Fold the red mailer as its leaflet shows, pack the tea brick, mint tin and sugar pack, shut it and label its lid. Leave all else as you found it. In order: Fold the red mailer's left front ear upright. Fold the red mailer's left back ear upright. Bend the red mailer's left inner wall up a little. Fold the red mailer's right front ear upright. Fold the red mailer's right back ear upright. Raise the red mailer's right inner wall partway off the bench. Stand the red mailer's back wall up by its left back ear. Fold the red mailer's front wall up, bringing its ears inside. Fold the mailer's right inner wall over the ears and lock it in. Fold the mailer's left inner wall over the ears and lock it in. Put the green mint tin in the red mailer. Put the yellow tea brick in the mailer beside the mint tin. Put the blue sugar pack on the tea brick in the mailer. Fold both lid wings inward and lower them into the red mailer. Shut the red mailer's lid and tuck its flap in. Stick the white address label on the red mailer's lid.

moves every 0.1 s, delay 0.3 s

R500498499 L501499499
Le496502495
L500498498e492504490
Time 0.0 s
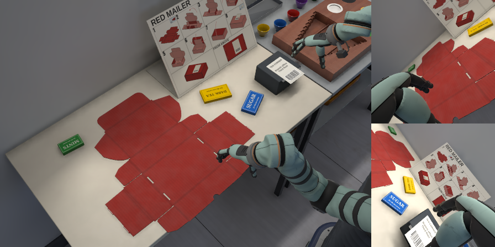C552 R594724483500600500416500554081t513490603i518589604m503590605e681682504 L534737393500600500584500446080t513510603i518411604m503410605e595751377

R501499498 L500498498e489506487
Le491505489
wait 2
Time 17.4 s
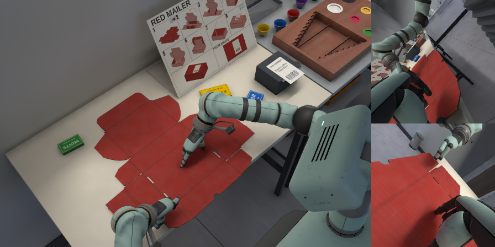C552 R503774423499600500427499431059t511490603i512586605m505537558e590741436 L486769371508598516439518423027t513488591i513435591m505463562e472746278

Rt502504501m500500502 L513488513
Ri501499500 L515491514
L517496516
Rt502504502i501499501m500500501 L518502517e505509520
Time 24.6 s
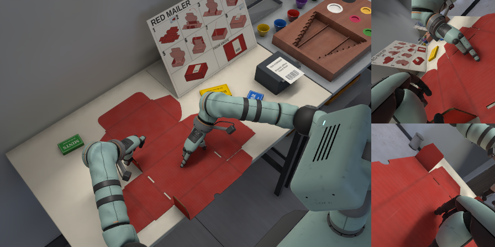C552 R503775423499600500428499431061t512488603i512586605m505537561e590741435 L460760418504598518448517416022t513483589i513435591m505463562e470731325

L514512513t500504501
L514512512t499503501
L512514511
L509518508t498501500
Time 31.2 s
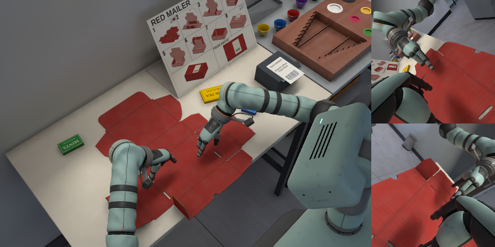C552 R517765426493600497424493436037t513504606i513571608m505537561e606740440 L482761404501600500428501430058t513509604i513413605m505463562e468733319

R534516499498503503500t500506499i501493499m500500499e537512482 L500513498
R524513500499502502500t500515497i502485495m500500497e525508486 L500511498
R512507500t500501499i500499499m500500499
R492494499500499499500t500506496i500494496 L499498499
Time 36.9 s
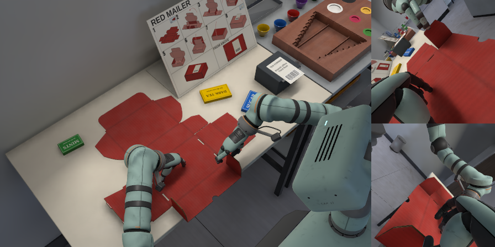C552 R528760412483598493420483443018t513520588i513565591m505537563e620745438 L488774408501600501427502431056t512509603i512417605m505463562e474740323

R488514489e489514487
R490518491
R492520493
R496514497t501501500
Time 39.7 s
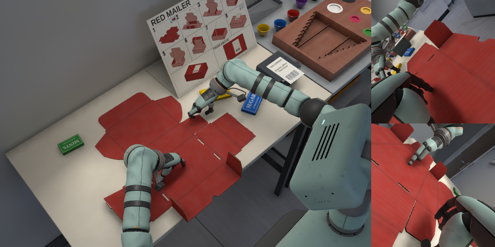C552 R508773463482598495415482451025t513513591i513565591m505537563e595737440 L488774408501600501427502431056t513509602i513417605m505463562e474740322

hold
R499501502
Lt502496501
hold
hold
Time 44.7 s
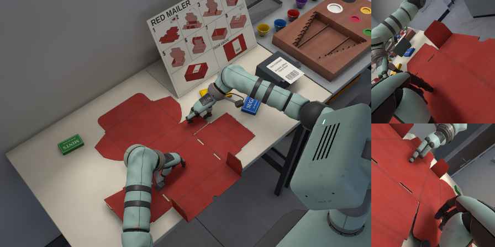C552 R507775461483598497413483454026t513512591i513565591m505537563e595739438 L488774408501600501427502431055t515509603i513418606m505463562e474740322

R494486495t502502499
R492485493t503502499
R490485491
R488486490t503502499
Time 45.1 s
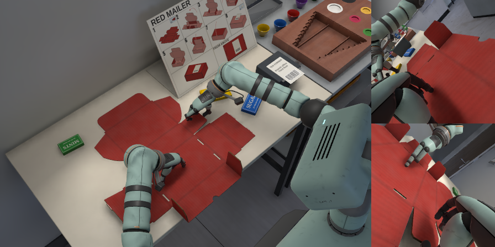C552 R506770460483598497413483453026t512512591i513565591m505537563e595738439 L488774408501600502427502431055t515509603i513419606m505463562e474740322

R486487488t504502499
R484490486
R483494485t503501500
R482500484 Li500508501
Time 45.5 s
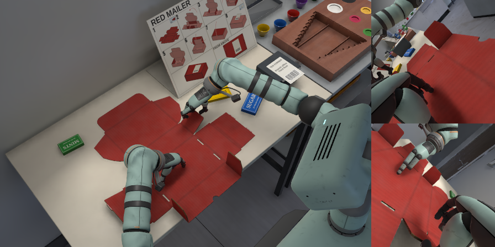C552 R502764457483598497413483453025t513513590i513565591m505537563e593735440 L488774408501600502427502431055t516509603i513419606m505463562e474740322

R481505483t503499501
R481511484
R483515486t502496502
R485517488t501493502
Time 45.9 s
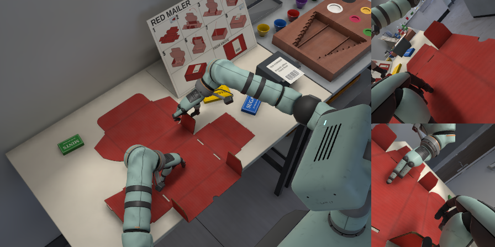C552 R496760450483598497413483453022t514516589i513565591m505537563e589733439 L488774408501600502427502431055t515508603i513419606m505463562e474740322

R485512487t500496501 Li500509501
R486512487t499497500 L499511499
R488515490500500501500 Li499510501
R490519492t498499500
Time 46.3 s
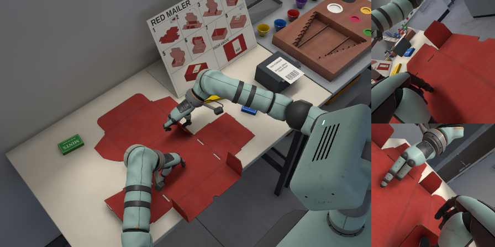C552 R488765444483598497413483453025t516513590i513565591m505537563e583735436 L488774408501600501427502431055t516508603i514418606m505463562e474740322

R492521494
R496514497t499501500
hold
R501500501t501501500
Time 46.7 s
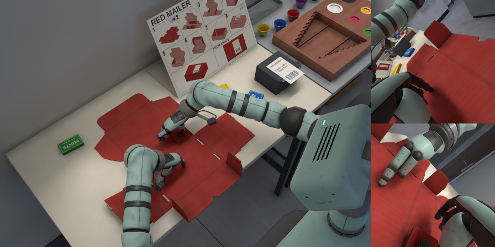C552 R484773439482598496413483453028t514511591i513565591m505537563e579738432 L488774408501600501427502432055t516508603i513418606m505463562e474740322

R502494503t502501500
R503485504t503501500 Lt500496500
R506478506
R513470510499498500500
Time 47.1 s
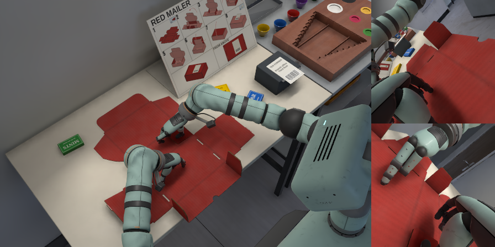C552 R483774439482598497413483453026t513512590i513565591m505537563e578738431 L488774408501600502427502431055t516508603i513419606m505463562e474740322

R520466513499497499500t499500500
R530473512499497499500t498500500
R540484509499497499500
R545491507498496499500
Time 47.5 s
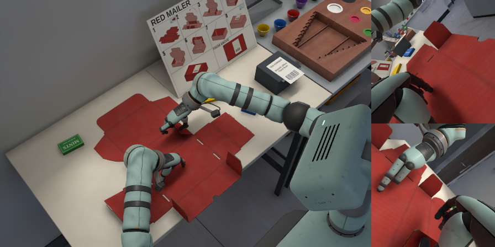C552 R488763442482598496414483452026t516513590i513565591m505537563e581735435 L488774408501600502427502431055t516508602i513419605m505463562e474740322

R546495506498496499500t499500500
R545500508498496499500e537507504
R544506509498496499500
R542515510499496499500
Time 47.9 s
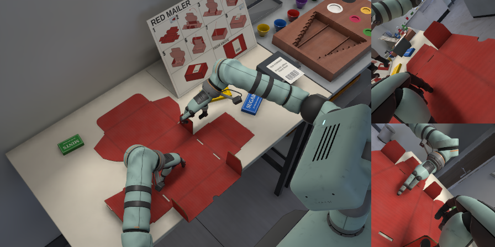C552 R505756446484598494416483448025t514513590i513565591m505537563e595734441 L488774408501600502427502431055t516508602i513419605m505463562e474740322

R539522512499497499500
R536526513498497499500 Lt499496501
R533528513498497499500
R528524511499497499500
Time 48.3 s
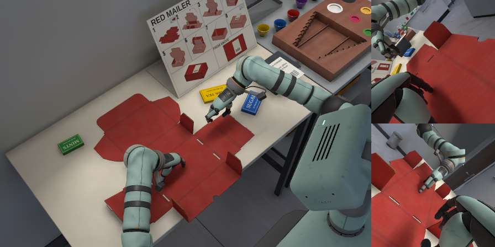C552 R525760451484598492419483444025t513513590i513565591m505537563e611737443 L488774408501600502427502431055t516508602i513419605m505463562e474740322

R521519508 Li501509502
R511510504500499499500
hold
R499500500
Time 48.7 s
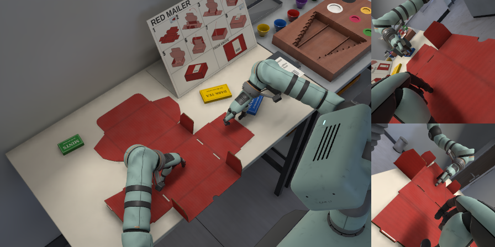C552 R538771456485598490421482441025t513513590i513565591m505537563e622741440 L488774408501600502427502431055t516509603i513419606m505463562e474740322

hold
hold
Lt498496500i500508501
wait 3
Li501508501
hold
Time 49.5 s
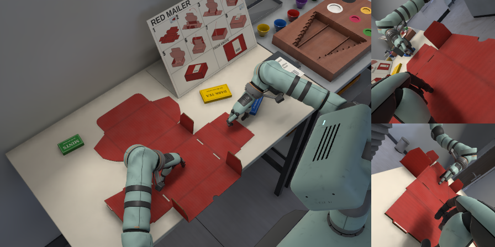C552 R540773457486598490422483440025t513513590i513565591m505537563e623741440 L488774408501600502427502431054t515508602i513419606m505463562e474740322

hold
hold
Li501509502
hold
Li501510502
hold
Li501509501
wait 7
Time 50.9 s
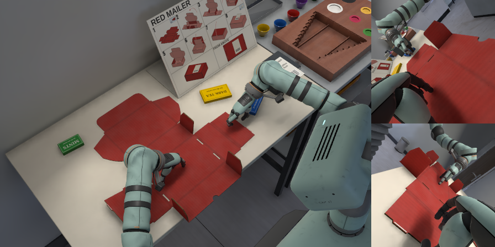C552 R540773457486598490422483440025t513513590i513565591m505537563e623741440 L488774408501600502428502431055t515508602i513419606m505463562e474740322

hold
hold
hold
hold
hold
Lt498496501
hold
hold
hold
hold
hold
hold
Lt497496500
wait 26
Lt497496500
hold
hold
hold
hold
R499504501500499500500
R497508502500498499500
R496509502500498499500
R496507501
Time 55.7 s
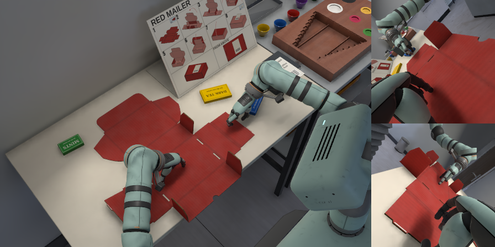C552 R540773457486598490422483440025t513513590i513565591m505537563e623741440 L488774408501600502428502431055t515508602i513418606m505463562e474740322

R496504499500499500500
R495501497
R495501496 Lt497496501
R496501497
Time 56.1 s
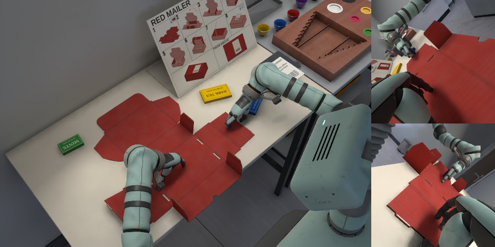C552 R539777457487599489423483438025t513513590i513565591m505537563e621742439 L488774408501600502428502431054t515508602i513418606m505463562e474740322

hold
R497501498
R497499498
R497497498
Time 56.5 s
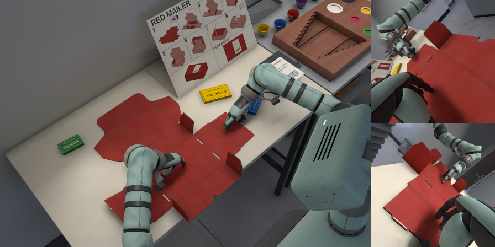C552 R538777457487599489423483438026t513512591i513565591m505537563e620742439 L488774408501600502428502431055t515508603i513419606m505463562e474740322

R497494498t500502500
R497492498
R497491497t500503499 Lt496496500
R496490496t499502499i500497500
R495487496t500502499i501495500
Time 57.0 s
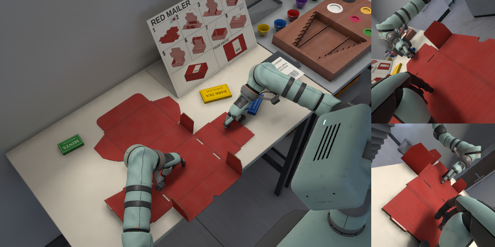C552 R537776456487599489423483438027t513511591i513565591m505537563e620742440 L488774409501600502428502431054t515508603i513419606m505463562e474740322

R494485495
R494485494i501495500 Lt498497500
R493487493i501495500 Lt499497500
R490493490501500499500t500502499i500495500 Li502507501
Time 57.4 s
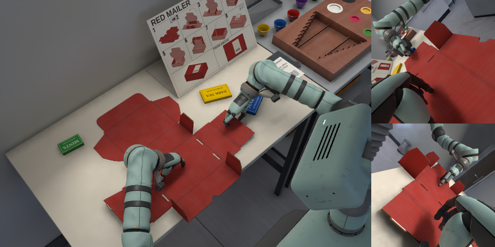C552 R537771456487599489423483438027t513510592i513563591m505537563e620740441 L488774409501600502428502431053t513508602i513420606m505463562e474740322

R487499488502499497500i500495500
R487501488502499496500i500495500 Lt501498500i502505501
R489501490502499497500t500499500i501495500 Lt501502502
R490501491502498497500i501495500 Lt500503502i501496501
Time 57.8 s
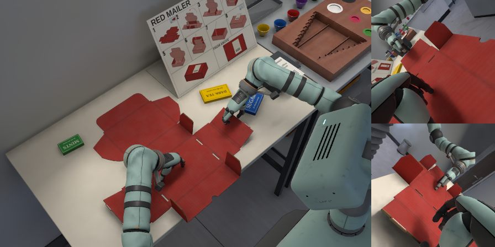C552 R535767453488599490423485438024t513510591i515557591m505537563e619738442 L488774409502600502428503431051t513506602i513423606m505463562e474740322

R492501492503498496500i501495500 Lt500503501i501492500
R493501494503499496500i500495500 Li501489500
R494501495501499497500i500495500 Lt500501500i501487499
Ri500495500 Li501485499
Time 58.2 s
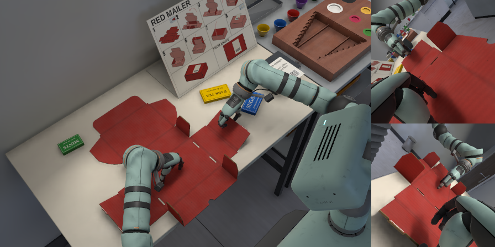C552 R531767450494600495424492436025t513506592i515552591m505537563e615737443 L488773409502600503428504431046t513507604i514435607m505463562e474740322

R497500497i500495500 Li500483498
R497497497t499507499i500499499 Li500483499
R496494496t500509499i501498498m500500498 Li500481498
R496490496 Li500481498
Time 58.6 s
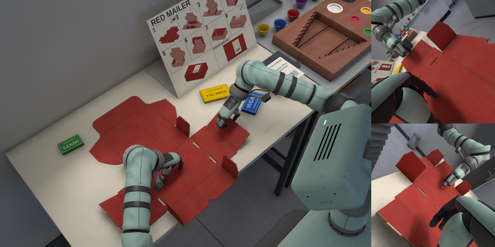C552 R531767449498600498424498435025t513504593i516546592m505537563e613736444 L488773408502600503428504431047t513509604i514434607m505463562e474740322

R494486495i500499499m500500498 Li500480497
R492482493 Li500480497
R490478491t500505498i500496500m500500499
R486478487t500505498i501496499m500500499 Li500496499
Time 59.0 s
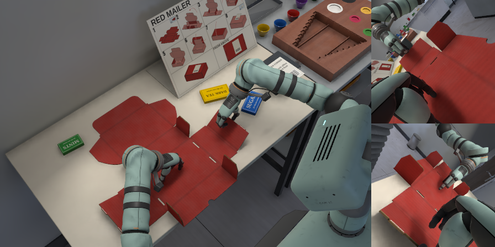C552 R530764448498600498425497434019t513509593i516543590m505537561e613734444 L487774408502600503428504431048t513508604i514432606m505463562e474740322

R483479484t501506499i500500501m500500502e484494501 Li500499500
R481483483t501505500e482497500 Li500501501
R481487483t501505500i499502502 Li500503501
R482492484t501505500 Li500505501
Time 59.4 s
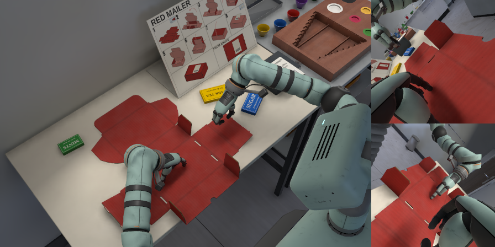C552 R525755444498600497425497434011t513515591i517541590m505537560e610730446 L488774408501600501427501431058t513510604i514415604m505463562e474740322

R484494486t501505500i499510501 Li500506501
R490496491t500498500i498517500 Lt500499500i500507502
R495498496t499491501i498521500 Li500509502
R497498498t497488501i497519500 Lt500498501i500510503
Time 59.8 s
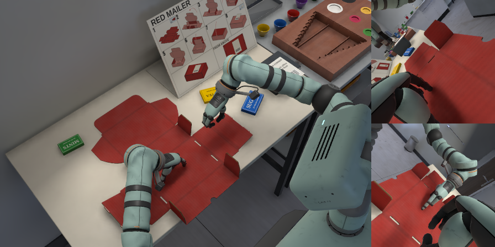C552 R518749436498600497425497434006t514521590i516542592m505536562e602729446 L488774408501600501427501431058t512510603i513416604m505463562e474740322

R498497499t498490500 Lt501497501i500511502
R501492502 Li500511502
R504487505 Lt501496501
R505485506
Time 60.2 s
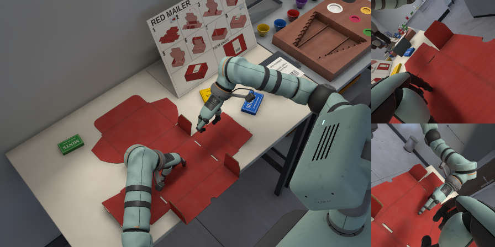C552 R515748434498600497425497434021t514516591i514563592m505537562e599728446 L488774409501600502427502431058t512511603i513416605m505463562e474740322

R504485505500501500500t500498501i500502501 Li501511502
R497487496499506501500t500493506i500508507 Lt502495501
R489491487499511503500t500490511i500512513 L498509498
R486492482498514503500t499485512i500513511 L499502498t502494502
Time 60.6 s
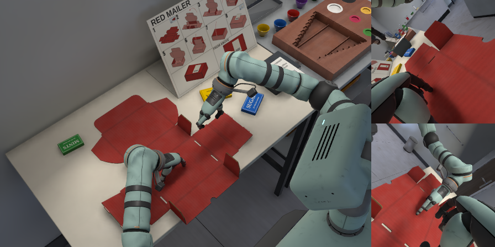C552 R516744435498600497425497434030t513510591i513569592m505537562e600725447 L488774409502600502427502431058t512511603i513417605m505463562e474740322

R485492480498515503500t500488508i500508506 L499493498
R486491480498515504500t502492503i500505501 L499482498t501494501
R489491481498513504500t501496500e494505496 L501475498t500499500i500499500
R495494487499508502500 L502483498t499503499i499489498
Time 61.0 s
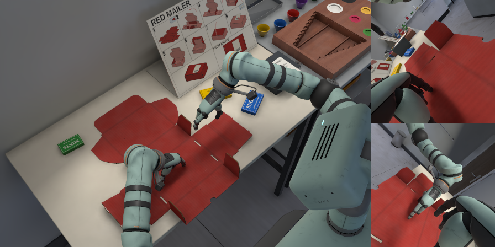C552 R513739431494600496416493446047t512500602i512582604m505537562e600724447 L488774408501600501427502431056t513509603i513418606m505463562e473740322

R499497495 Li499487497
Li499490498
L500499500t499502500
hold
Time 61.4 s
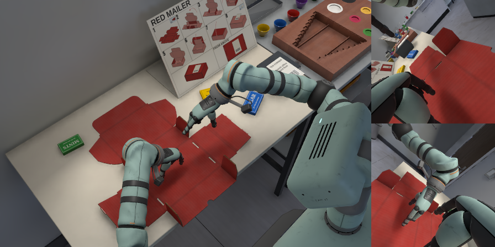C552 R508736424489599495408488463057t513492604i512586605m505537562e599725446 L487767408500600500427500431049t514505604i513423607m505463562e471736322

hold
R502499498 L501499498
R502499498 L500498497
L500498498
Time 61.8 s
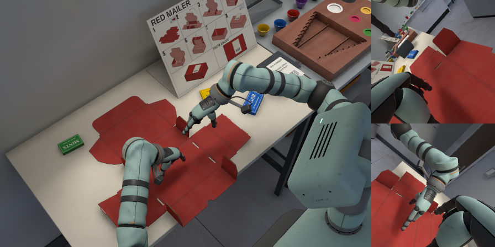C552 R507736424489599495408488463058t513491604i512586605m505537562e598725446 L487767408500600500427500431058t512509604i512413604m505463562e471736323

hold
hold
R510499509500498501500t500507500i501495500 L492507491
R521499520500496501500t500511496i501489493 L485515485
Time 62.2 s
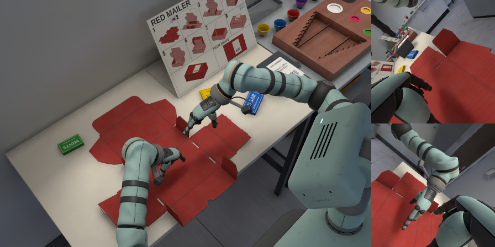C552 R508736424489599495408488463058t513491604i512586605m505537562e599725446 L487766408500600500427500431058t512509604i512413605m505463562e471736322

R529499528500495501500t499515489i500489491 L490515489
R534499533499495501500t500513487i500492488 L497514495
R536500536499494501500t500511490i500493490e528501501 L500514499499500501500
R535503535500493501500t500502499i500498499e524502499 L501512500
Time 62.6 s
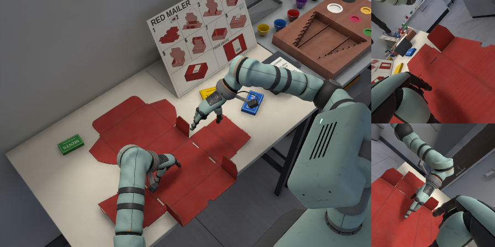C552 R513736430488599495409487460044t513499603i513576605m505537562e604725447 L483771404501600500427501431058t512509604i512413605m505463562e470737319

R530515530500493500500t500509499i501489498m500500498e519507496 L500509499i501500500
R523529525500493500500t500501499i500498498m499500500 Li501500500
R514541517499493501500t500502497
R507547510499494501500i500501498m500500501 Lt502498501
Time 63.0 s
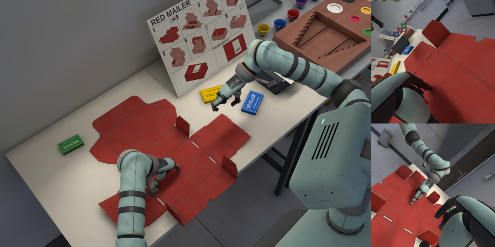C552 R529738446487599493414485451030t513511593i513569595m505537562e617725448 L483774404500600500427500431059t512510603i512413604m505463562e471740318

R505548506500494500500i500500499 Li502500501
R504547504501495500500
R502540503501496500500
R501531501500498500500 Li502501500
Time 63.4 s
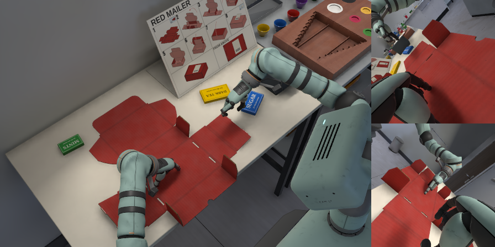C552 R535756452486598490420482443025t513513590i513566592m505537562e621734444 L483774404500600500428500431059t512510603i512412604m505463562e472739318

R500516500 Lt502497501
R500504500
hold
Lt501496501
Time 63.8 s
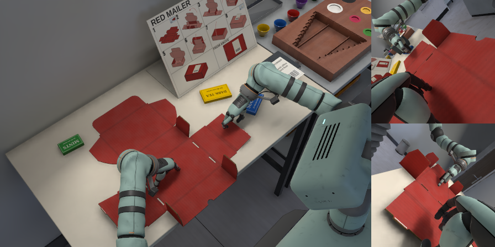C552 R536773453486598489423482439025t513513590i513565591m505537562e620742440 L483775404500600500428500431059t513510603i513413604m505463562e472739318

hold
Lt501495502
R498498500 Li501499500
hold
Lt502495502
hold
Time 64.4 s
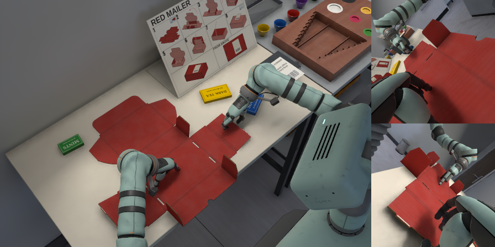C552 R536773454486598489423482439025t513513590i513565591m505537562e620742439 L483775404500600500428500431059t513510603i513413605m505463562e472739318

hold
R499503500 Lt502495501
R500507500 Lt501495502
R500508500
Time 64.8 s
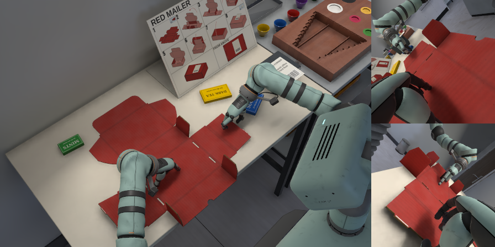C552 R535773454486598489423482439025t513513590i513565591m505537562e620742439 L483775404500600500428500431059t513509604i513412604m505463562e472739318

R499507500 Li501501501
R496504497
R494500494 Li502502501
R493500494t501500500
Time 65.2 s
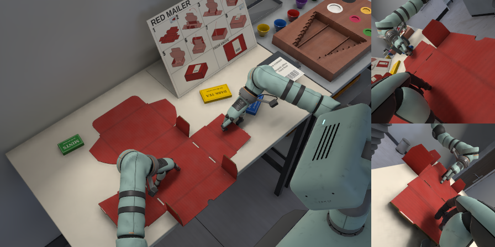C552 R535776454486598489423482439025t513513590i513565591m505537562e620743439 L483775404500600500428500431058t513509604i513412604m505463562e472739318

R494499495
R496496497 Li501502501
R498491498 Lt500492502i500506502m500500499
R497487498 Lt500488503i500511503m500500497
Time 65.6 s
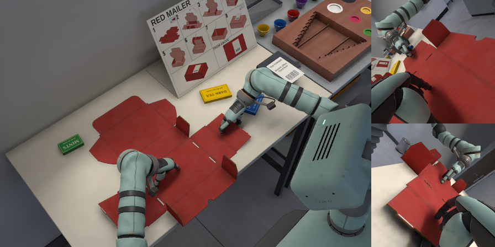C552 R533777452486598489423482439025t513513590i513565591m505537562e618744438 L483775404500600500428500431059t513509604i513412604m505463562e472739318

R496486497
R495486495 L500509498t500489503i500510503m500500497
R493485494 Lt501492502i501507502m500500497
R491486493 Lt501494502i501505502
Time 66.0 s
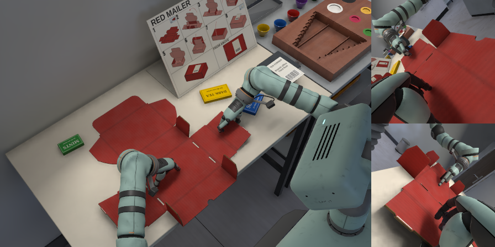C552 R532773451486598489423482439025t514513590i513565591m505537562e618743439 L483774404500600500428500431058t512509604i512413604m505463561e472739318

R491488491t499499500i500497500 Lt501496501i501503501m500500497
R491490491i500495500 Li501502501m500500499
R491492492 Lt501497501i501502501
R491494493501499498500i501495500e490500500 Li501502501m500500502
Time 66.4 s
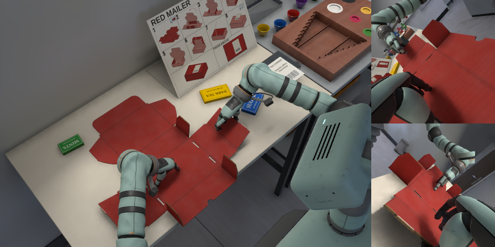C552 R529767448486598489423482439026t514513590i513565591m505537562e617741440 L483774404500600501428500431058t512509603i512414605m505463557e472740318

R492496493502499497500i501495500 Lt501498501i501502501
R492498493503499497500i501495500 Lm500500503
R493500493503499497500i500495500 Li501501500
R495502495502499496500i500495500 Lt501498501
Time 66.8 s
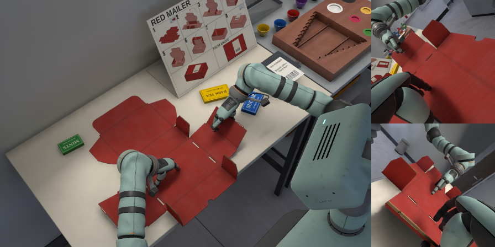C552 R526764445488599490423484438024t513511590i514560591m505537562e614740441 L483775404500600501428501431059t512509603i512413604m505463557e472740318

R497504497502499496500i500495500 Lm500500501
R500505499503499497500i501495500
R502503501503499497500i501495500
R503502502502499497500i500495500
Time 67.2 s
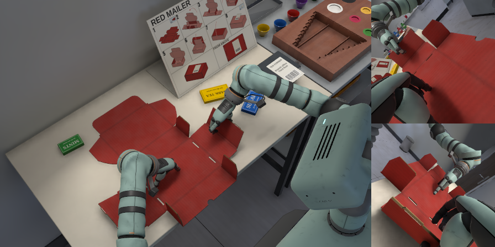C552 R524765443493600494423491437022t513511590i515554591m505537562e611739441 L483775404500600500427500431059t512511603i512414605m505463560e472740318

R503502503501499498500i500495500 Lm500500501
R503501503i500495500
R503500502i501495500
Rt500502500i500498499
